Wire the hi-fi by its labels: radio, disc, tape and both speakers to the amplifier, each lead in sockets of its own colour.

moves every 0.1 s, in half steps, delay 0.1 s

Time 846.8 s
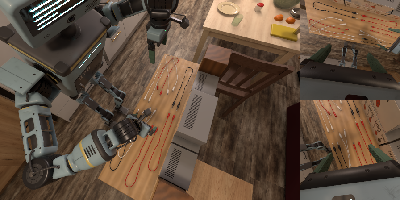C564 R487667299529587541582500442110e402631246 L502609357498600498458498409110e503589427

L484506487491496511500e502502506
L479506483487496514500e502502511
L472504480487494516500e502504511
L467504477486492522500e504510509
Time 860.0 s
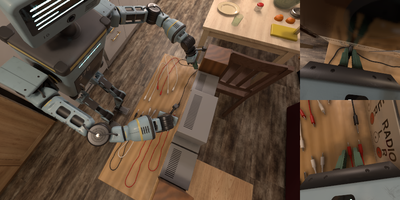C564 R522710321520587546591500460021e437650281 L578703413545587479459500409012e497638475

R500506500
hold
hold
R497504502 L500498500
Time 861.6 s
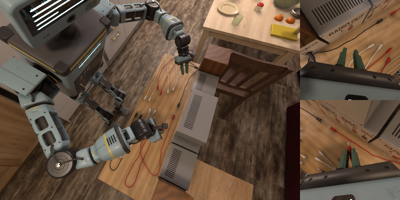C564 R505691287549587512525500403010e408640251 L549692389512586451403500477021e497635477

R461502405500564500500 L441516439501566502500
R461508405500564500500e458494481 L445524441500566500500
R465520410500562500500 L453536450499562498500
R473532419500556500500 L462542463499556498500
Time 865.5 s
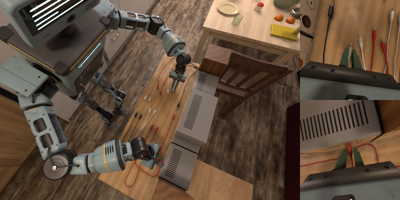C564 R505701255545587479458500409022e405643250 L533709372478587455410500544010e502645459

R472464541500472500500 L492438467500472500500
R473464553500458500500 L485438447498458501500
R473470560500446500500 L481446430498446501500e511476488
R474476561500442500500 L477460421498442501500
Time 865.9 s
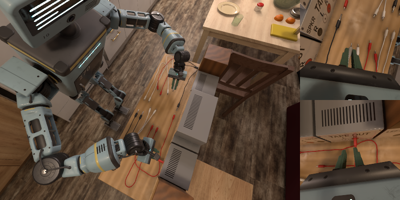C564 R499693264549587491482500402022e398640246 L531697363490587451402500521010e503640459

R474480561500442500500 L475470415500440500500e510506452
R477484562501444502500 L476484412500440500500e508522434
R475486563501444502500 L475490411498438501500e508518419
R475486566501442502500 L475494411498436501500
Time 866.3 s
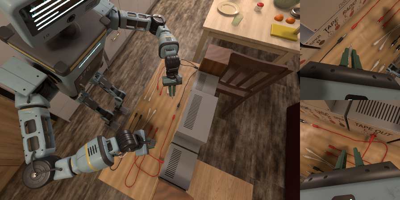C564 R494689278548587512524500403022e395638245 L525691344512587452403500476010e505642445

R475486566500442500500e504490499 L475498408500436500500
R475488566502440499500e508492502 L475504408500436500500
R474490561503440501500e515496504 L475506408498434501500
R478494549501450502500 L477518414498436501500
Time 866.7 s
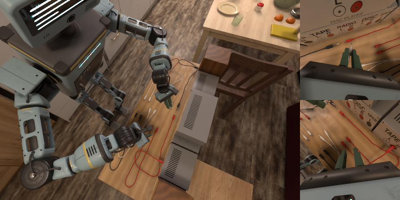C564 R488686292539587532564500423022e397636245 L520691324533587462425500434010e503645418

R485496532500462500500 L482532420500442500500
R494496516500478500500 L500540440500456500500
R499498506500492500500 L517546461500474500500
L527538479500488500500
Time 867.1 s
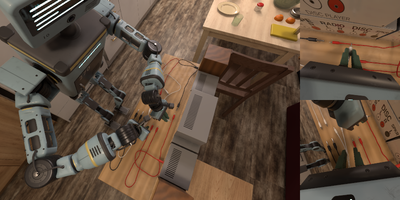C564 R485685298530587540580500440022e399636246 L518698309545587477455500411010e493649397

L525522487500494500500
L519510492
L511506495
hold
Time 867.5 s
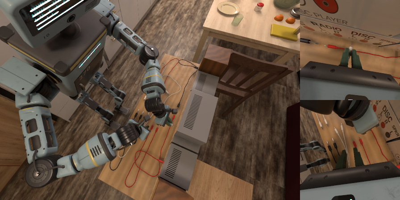C564 R485685299530587540580500440022e399636246 L522702306546587479459500409010e491649394

hold
hold
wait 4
L506500498
L511500495
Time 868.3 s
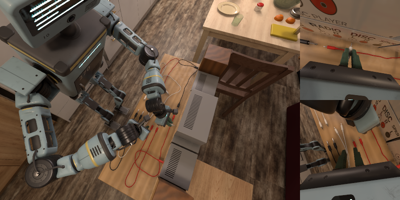C564 R485685299530587540580500440022e399636246 L523703306546587479458500409010e491649394

L514500493
L516500491
L519498492
L520498491
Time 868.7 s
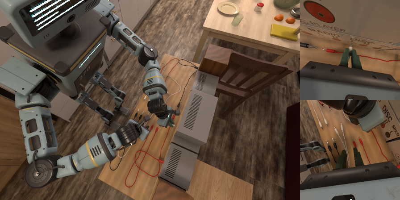C564 R485685299530587540580500440022e399636246 L526703304545587479458500409010e489648391

L522500490
L522500490
L519500492
hold
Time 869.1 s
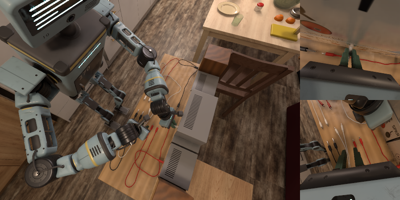C564 R485685299530587540580500440022e399636246 L528703303544588480459500409010e488647389

hold
L508500497
L501500502497500495512e511498512
L498500501
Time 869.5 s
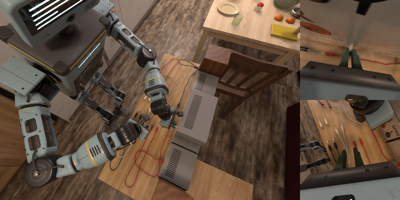C564 R485685299530587540580500440022e399636246 L528703303544587480459500409010e489647390

hold
hold
L499498503500500500505
R504504509 L497490507
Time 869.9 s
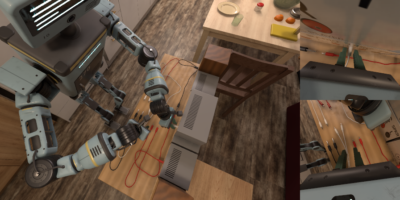C564 R485685299530587540580500440022e399636246 L528702303546587479459500409027e490647390

R510508522 L494476516500502500500
R518512541500498500500 L491464540500516500500
R527516557 L492458566500532500500
R531522566 L499464583500548500500
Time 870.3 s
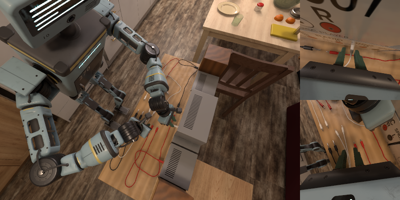C564 R488687305530587540581500441022e405639249 L526697309544587476451500413027e497646403

R532528568500498500500 L502470588500560500500
R532534568e553516534 L502474591500566500500e537482635
R530538564 L503478593501568502500e526476630
R525542553 L507482595501568502500e513478622
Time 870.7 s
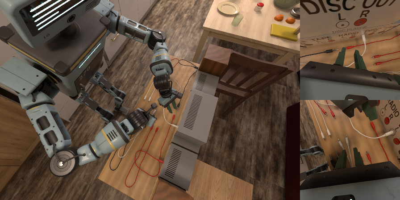C564 R495693320529587541581500442022e417643257 L527690329529586459418500442027e506643432

R519548542500498500500 L507484595500568500500e503480610
R514540527 L509484594500568500500
R506532515 L509488594500566500500
R502520506 L507492585500566500500
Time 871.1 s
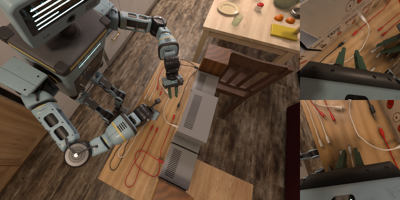C564 R499703328528587541582500443022e421648262 L528687349505587450401500489027e505639453

R501510502 L506492569500566500500
L503494547500556500500
L502498530500542500500
L500500514500522500500
